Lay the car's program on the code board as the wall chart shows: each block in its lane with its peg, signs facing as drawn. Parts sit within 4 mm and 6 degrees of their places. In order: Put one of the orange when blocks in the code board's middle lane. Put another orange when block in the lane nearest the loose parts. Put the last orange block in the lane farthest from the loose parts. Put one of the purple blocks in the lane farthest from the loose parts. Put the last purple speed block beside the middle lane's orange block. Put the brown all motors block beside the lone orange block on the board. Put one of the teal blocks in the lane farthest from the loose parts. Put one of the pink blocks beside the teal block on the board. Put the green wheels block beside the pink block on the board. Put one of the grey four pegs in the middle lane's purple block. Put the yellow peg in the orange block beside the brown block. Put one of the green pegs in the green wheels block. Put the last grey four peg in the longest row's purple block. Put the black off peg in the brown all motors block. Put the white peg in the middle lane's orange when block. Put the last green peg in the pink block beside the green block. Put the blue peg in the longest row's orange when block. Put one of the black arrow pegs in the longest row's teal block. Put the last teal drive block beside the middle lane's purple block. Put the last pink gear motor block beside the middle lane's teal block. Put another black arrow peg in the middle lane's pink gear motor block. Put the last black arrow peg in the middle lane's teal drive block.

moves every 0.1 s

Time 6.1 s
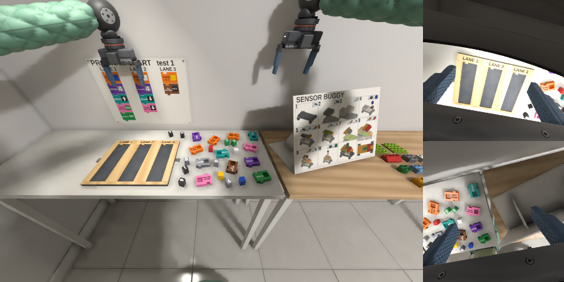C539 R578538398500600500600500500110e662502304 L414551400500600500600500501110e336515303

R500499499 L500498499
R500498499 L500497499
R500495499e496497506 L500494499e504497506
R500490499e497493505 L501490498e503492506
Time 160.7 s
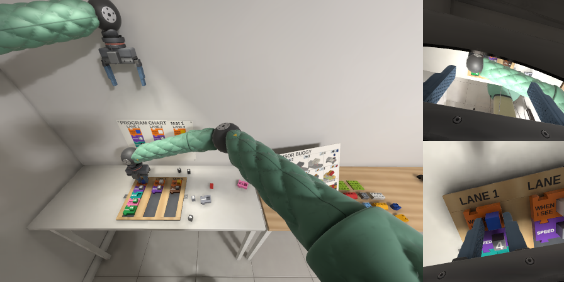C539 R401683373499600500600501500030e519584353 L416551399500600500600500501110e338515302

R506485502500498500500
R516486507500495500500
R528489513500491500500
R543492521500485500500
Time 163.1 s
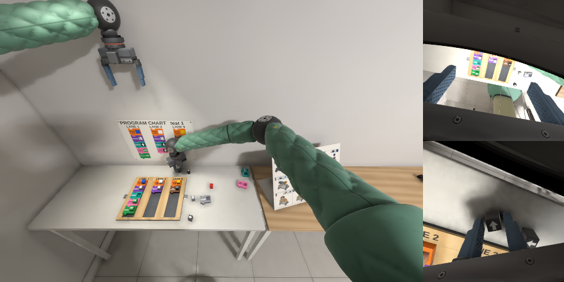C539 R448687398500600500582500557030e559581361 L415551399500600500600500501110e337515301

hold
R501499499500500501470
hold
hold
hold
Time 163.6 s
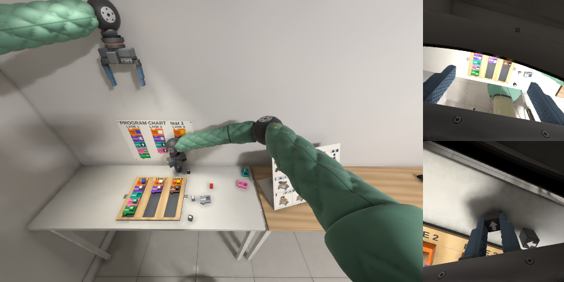C539 R448688398500600500582500557019e560581361 L415551399500600500600500501110e337515301

R501497499
R501490499
R501483498
R499476497
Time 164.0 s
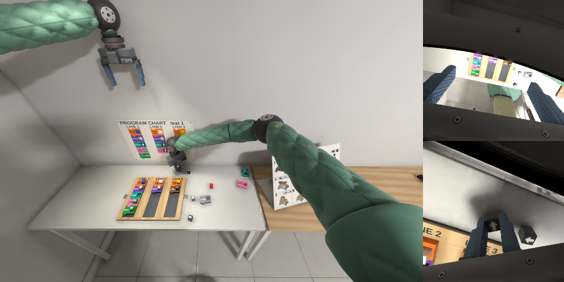C539 R448684398500600500582500557019e560579362 L415551399500600500600500501110e337515301

R496472493500502500500
R487475486499505500500
R478482477498509500500
R465489466497512500500
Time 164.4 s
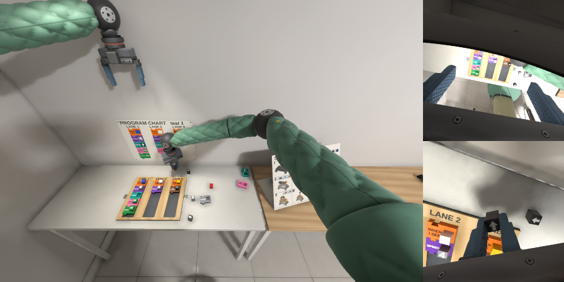C539 R443675393499600499586501551019e558575362 L415550399500600500600500501110e337515301

R456493459496515501500e461508496
R454497456496517502500
R454498455497517502500
R454499454497517502500
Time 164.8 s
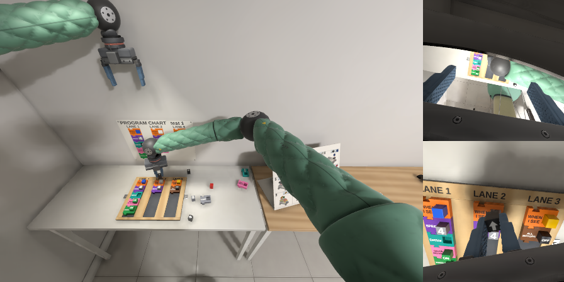C539 R423674374497600494596505528019e544577361 L415551399500600500600500501110e338515301

R455500456497517503500
R459502460497515503500
R464505465497513502500
R474506475498509502500
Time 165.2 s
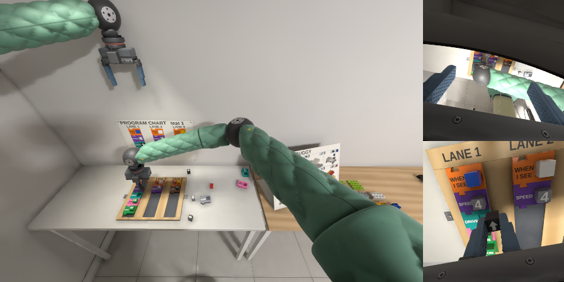C539 R405675357492599490599508506019e530582357 L416550399500600500600500501110e338515302

R484505484499506502500
R494502492
hold
hold
